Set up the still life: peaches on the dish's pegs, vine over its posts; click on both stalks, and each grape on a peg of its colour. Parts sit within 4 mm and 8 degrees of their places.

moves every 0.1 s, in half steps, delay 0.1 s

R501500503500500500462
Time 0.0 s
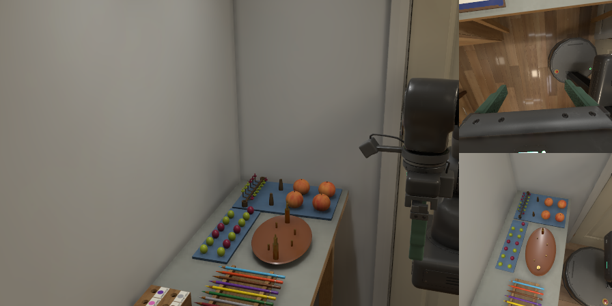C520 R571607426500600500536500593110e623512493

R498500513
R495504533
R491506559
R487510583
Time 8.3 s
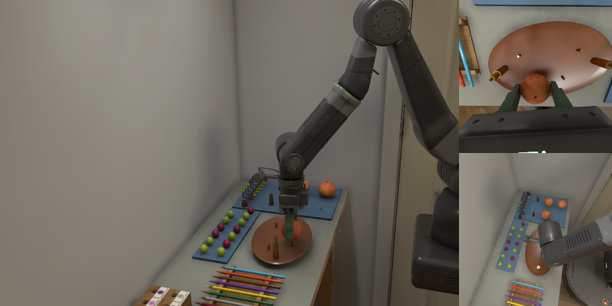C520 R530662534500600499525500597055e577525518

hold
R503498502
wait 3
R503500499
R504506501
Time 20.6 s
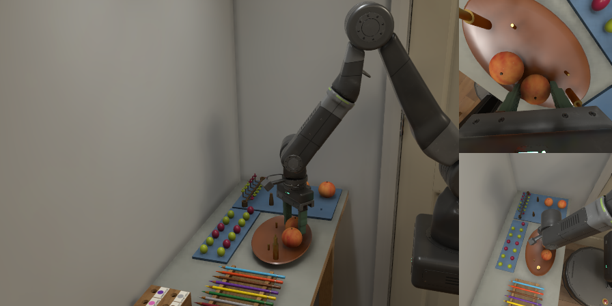C520 R534668550500600500450500587055e573528527

hold
hold
R500498500500500500510
R500498500500500500508
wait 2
R503500499
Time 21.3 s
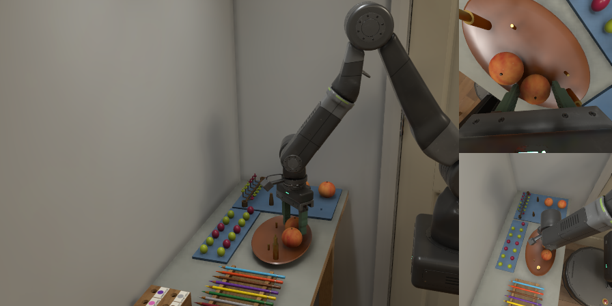C520 R534668550500600500450500587063e573528527

hold
R503492499
R503472499
R503450499
R500432500
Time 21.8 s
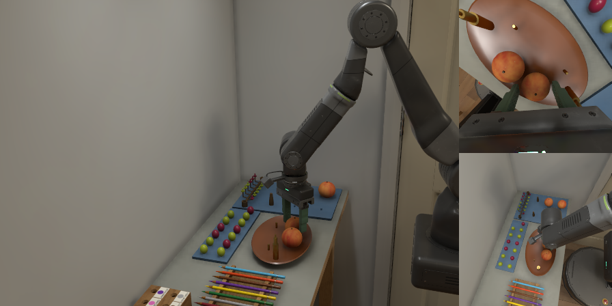C520 R534664550500600500450500587063e575527527

R501428503
R506442509500502500500
R514464522501506498500
R529480546501516498500
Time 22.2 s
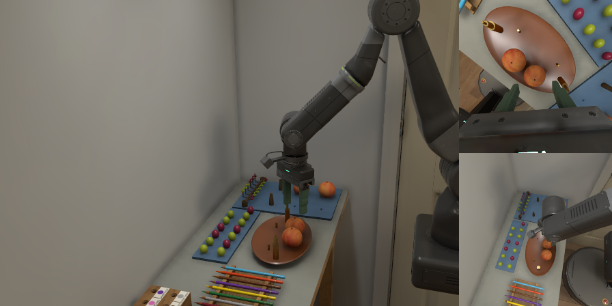C520 R535651551500600500451500587063e586521526

R540488569500524500500
R545492579500532500500
R545496579500536500510
R543498576500536500500
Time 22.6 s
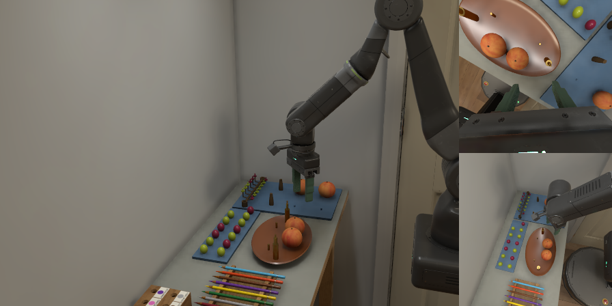C520 R543649566500600500469500595063e590519531

R542500573500538500500
R540500569503538499500
R540500569503536499500
R539500570500536500500
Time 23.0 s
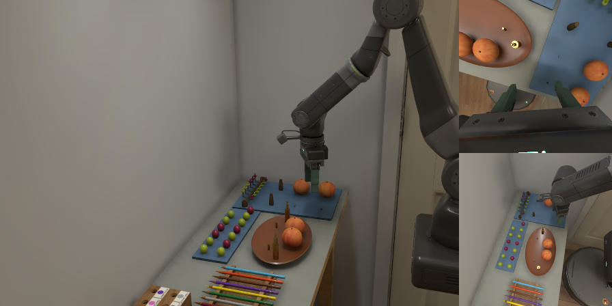C520 R551649581500600500496500600073e593519539

R541502574500538500500
R545504579501538498500
R548510582501534498500
R549520584502528501500
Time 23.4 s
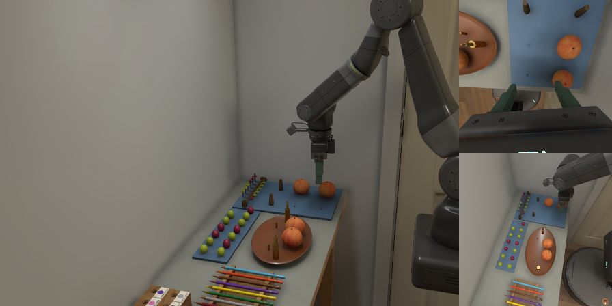C520 R560650598500600500523500597073e595521548

R543528576502520501500
R528530551
R516528523501502498500
R505516506
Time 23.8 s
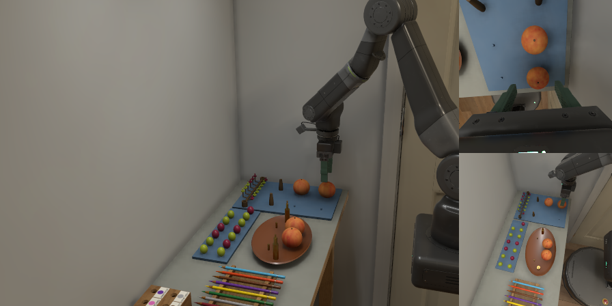C520 R567656611500600500535500594073e595525559

hold
hold
hold
hold
hold
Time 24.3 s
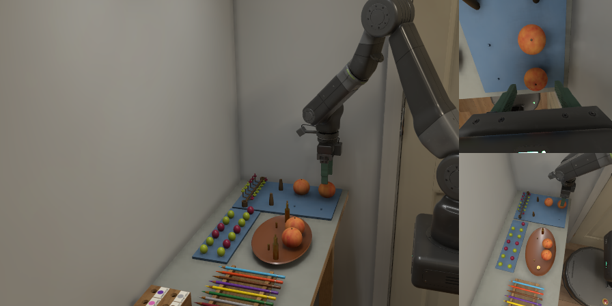C520 R568657612500600500535500594073e594526561

R502498497
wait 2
R501512498
R501528498
R501540498
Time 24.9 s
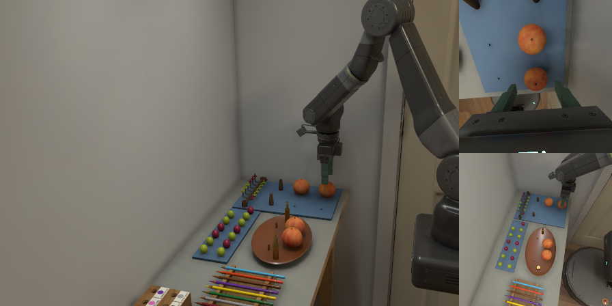C520 R568658612500600500535500594073e594526561

R501542498
R501538498
R501528498
R501514498
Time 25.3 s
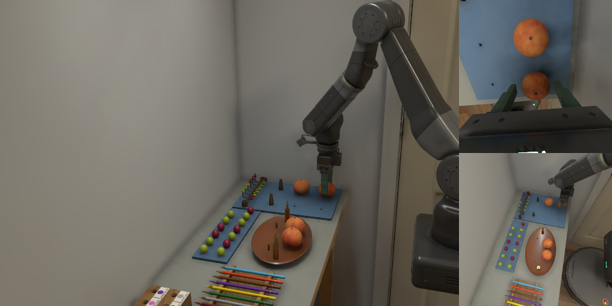C520 R568667612500600500535500594073e589531566

hold
hold
R502498497500500500478
hold
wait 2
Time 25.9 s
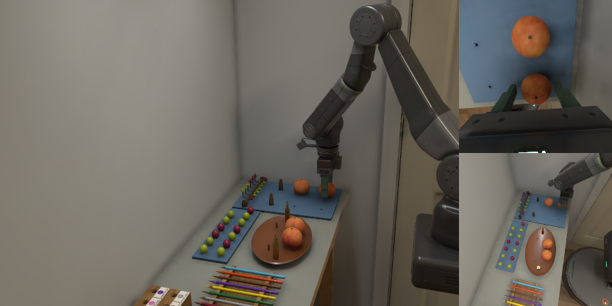C520 R568669612501600500535500594073e588532567

hold
hold
R501486498
R499466497
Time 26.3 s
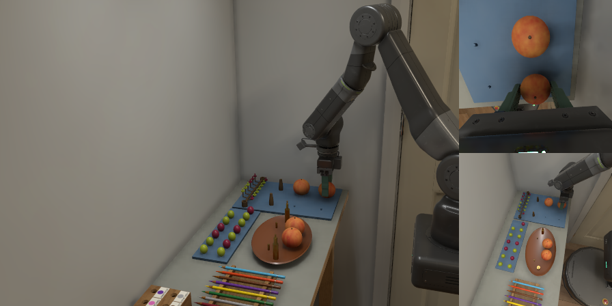C520 R568669612501600500535500594055e588532567

R495444487
R482428470
R467428448500498500500
R453440427
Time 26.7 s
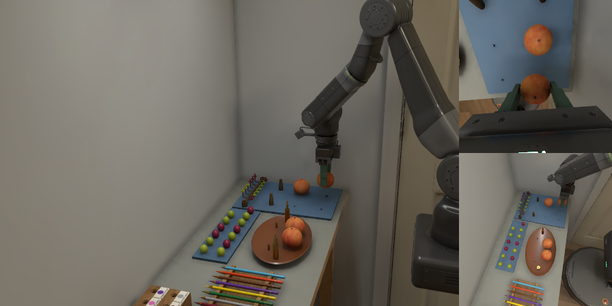C520 R565657608500600500535500594055e593526560

R444456413500496500500
R440468408
R439480405499496502500
R439488405499496502500
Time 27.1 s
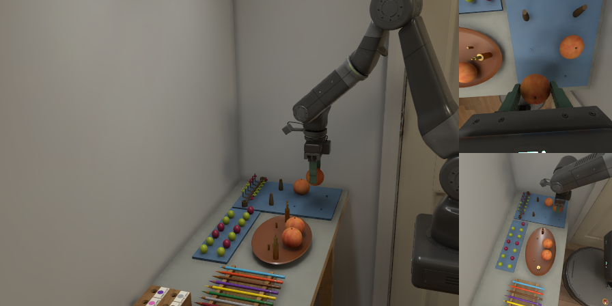C520 R553648590501600501532499595055e594520546

R438492404499496502500
R438496404499496502500
R438498404500496500500
R438500404498496499500
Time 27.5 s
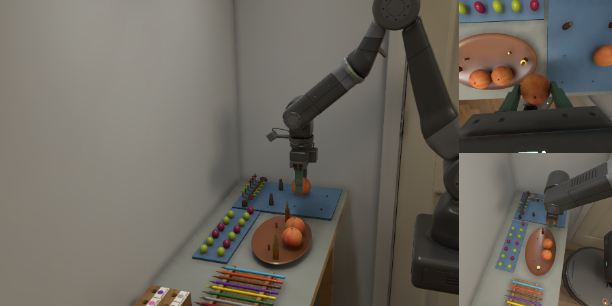C520 R540647569500600501529499596055e591519535

R438500404497496501500
R438502406499496502500
R438508406
R440518408499498502500
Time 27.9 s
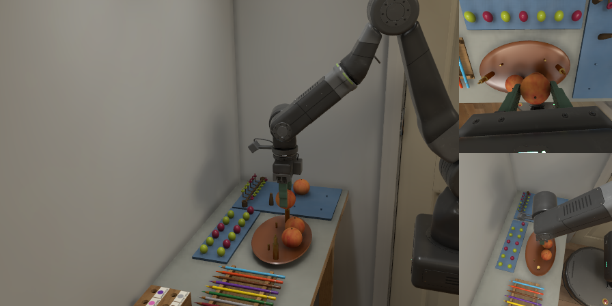C520 R526647549501600501527499596055e585521526

R446532417
R457548432499498502500
R471554454
R486550478
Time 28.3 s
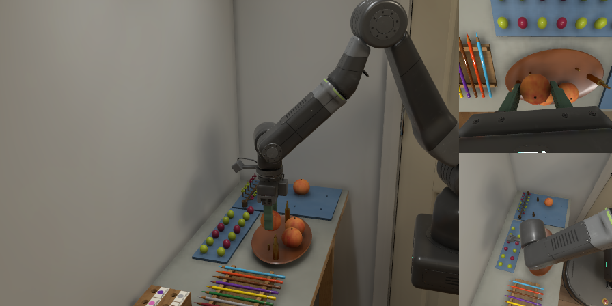C520 R516656532500600501525499597055e576526517

R495534494
R501516498
hold
hold
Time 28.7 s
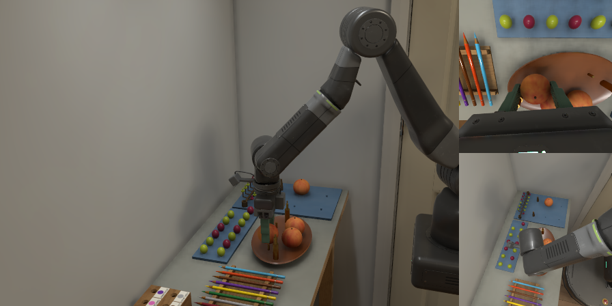C520 R514662530500600500526500597055e570530516

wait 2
R503498502
R502498504
R502498504
hold
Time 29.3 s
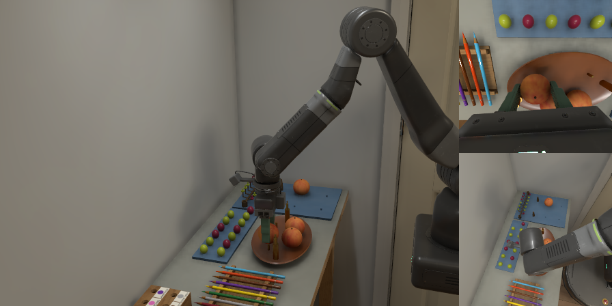C520 R514662531500600500526500597055e570530516

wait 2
R502502501
R503506499
R503508499
R503508499
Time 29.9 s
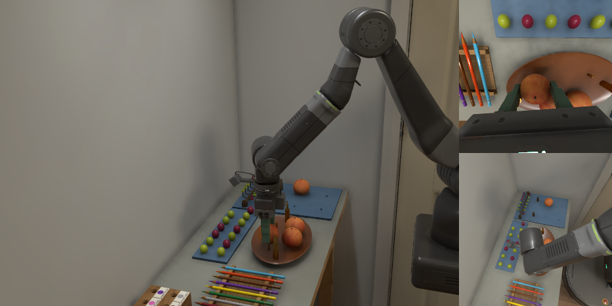C520 R514663531500600500526500597055e569531516

R502508501
R502508501
R502508501
R503508499
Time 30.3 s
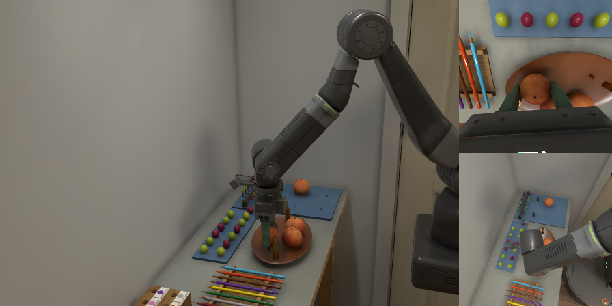C520 R514665531500600500526500597055e568532516

R503510499
R503510499
R502508501
R502508501
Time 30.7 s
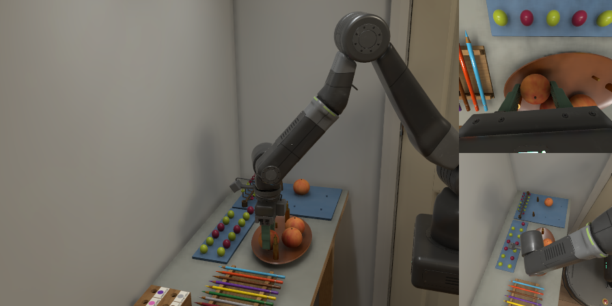C520 R514667531500600500526500597055e567533516

R502506501
hold
R503498499
hold
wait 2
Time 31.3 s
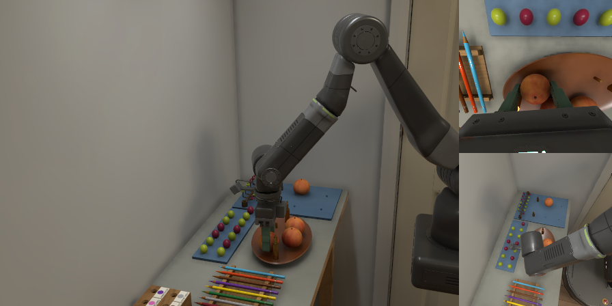C520 R514668531500600500526500597055e566534516

R502498501
hold
R502498501500500500510
R503498499500500500507
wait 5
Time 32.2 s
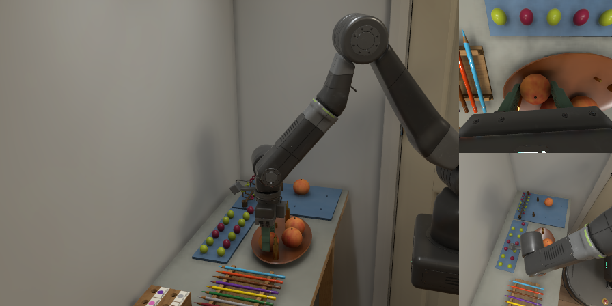C520 R515668531500600500526500597062e566534516

hold
R502492501
R502472501
R500448500
R502430501
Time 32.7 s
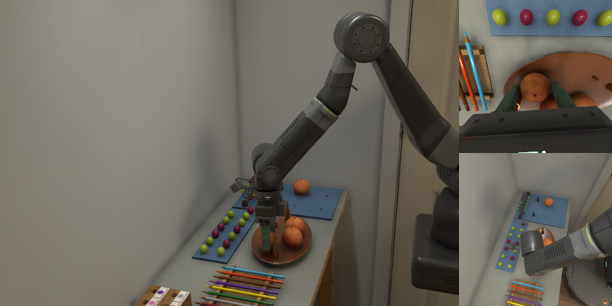C520 R515666531500600500526500597062e567532516

R503432502
R504450508
R508472520
R517486543
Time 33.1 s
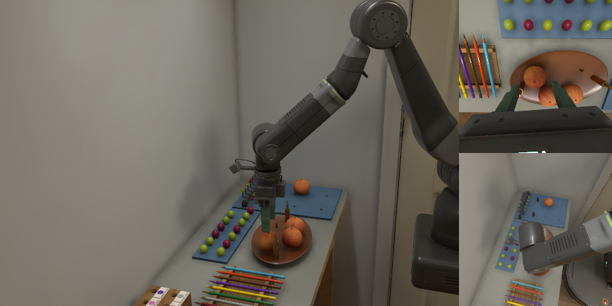C520 R515653532500600500525500597062e576526516

R528492568500502500500
R538496589
R542498602500504500510
R541498606
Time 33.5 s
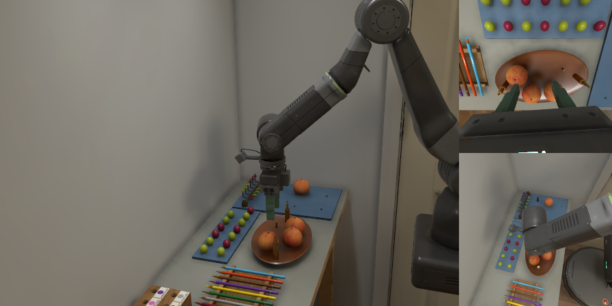C520 R520651545500600500526500596062e579524523

R541498606501504498500
R542498604501504498500
R542498604500504500500
R542498604502504501500
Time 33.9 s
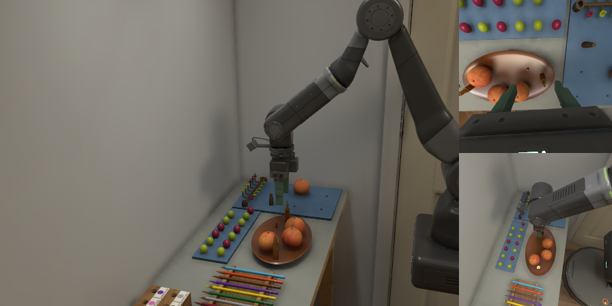C520 R528651567500600500529500596072e581524534

R542500604503506499500
R542502604
R541504606500504500500
R539504605
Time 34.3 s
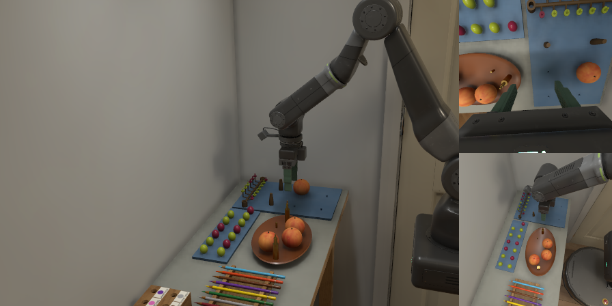C520 R537651590500600500532500595072e583526546

R540508600500504500500
R539514595
R532520580
R521524554503500499500
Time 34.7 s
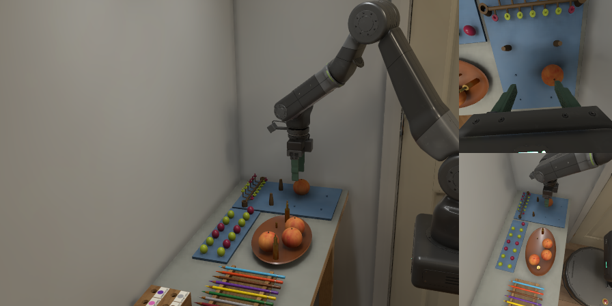C520 R545653612500600499535501594072e585530559

R512520528
R507510507
hold
R499498497
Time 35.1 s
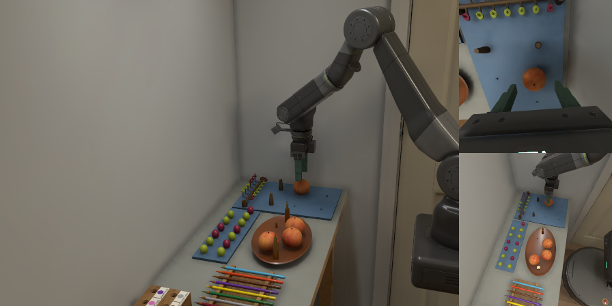C520 R548658620500600500534500594072e584534565

hold
R499504497
R499516494
R500530493
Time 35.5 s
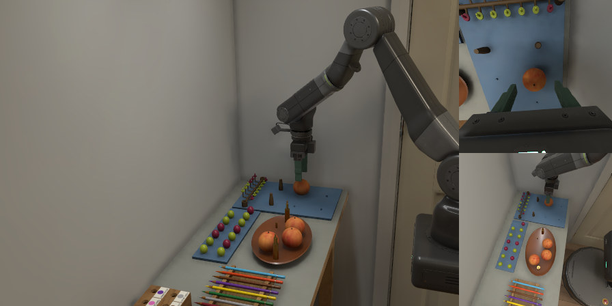C520 R548658620500600500535500594072e584534565

R502540494
R502542497
R501534498
R501524498
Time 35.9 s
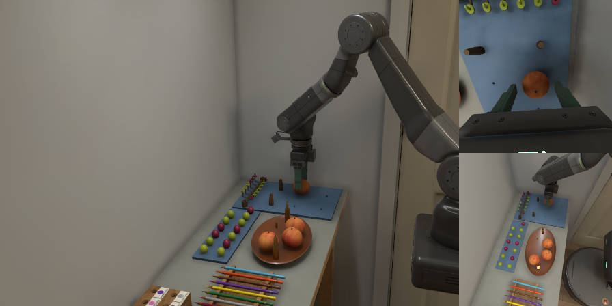C520 R548666619500600500535500594072e581537567

R501510498
hold
hold
R501498498500500500478
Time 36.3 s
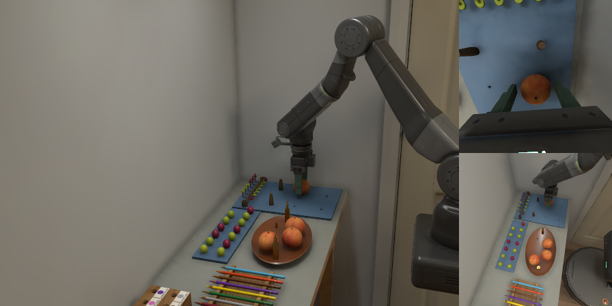C520 R548669619500600500535500594072e579539569

hold
hold
hold
hold
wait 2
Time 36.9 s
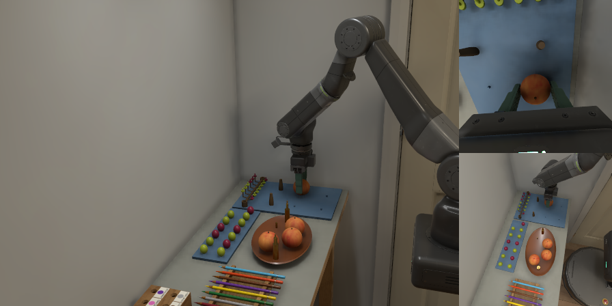C520 R548669619500600500535500594055e579539569

hold
R499492497
R499472497
R498450492
R492430480
R486424461500498500500
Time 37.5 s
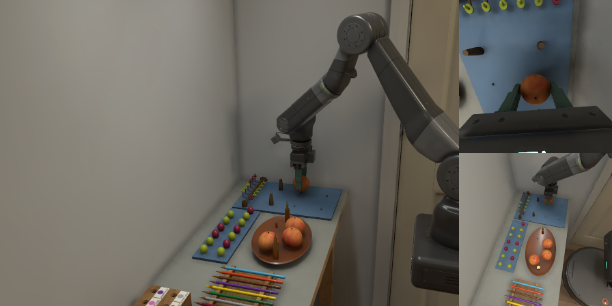C520 R548664619500600500535500594055e581536566

R474430439500496500500
R465446420500496500500
R460464407500496500500
R459478401500496500500
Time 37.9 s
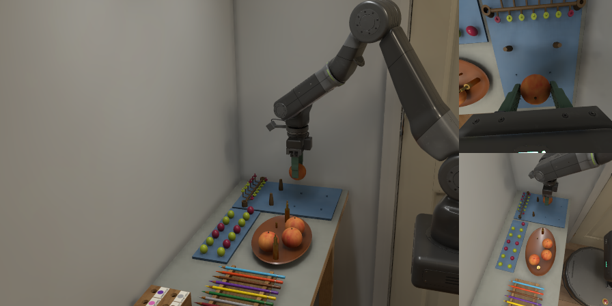C520 R542650607500600500533500595055e585528555

R459488401500496500500
R459494401497494501500
R459498401497494501500
R459500401500496500500
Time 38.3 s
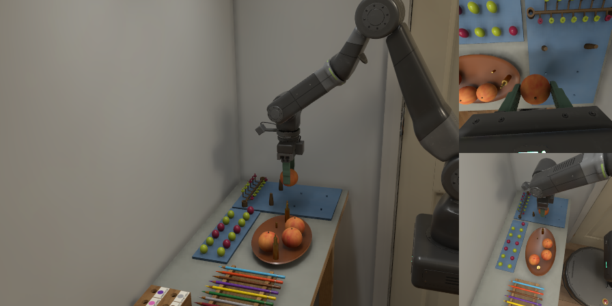C520 R533647586500600500529500596055e584524543

R460500402500496500500
R462504413499496502500
R472514435
R482528459499498502500
